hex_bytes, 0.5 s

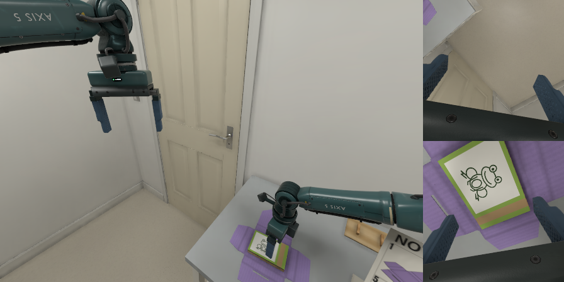R 221 560 359, 0 100 -1, 69 0 72, 96. L -185 146 371, 0 100 0, -100 0 -6, 110. Base. Camera 628, 0 45 89, 100 0 0

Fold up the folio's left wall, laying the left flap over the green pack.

800800800800800800204800800800800800800000A55BDB55E
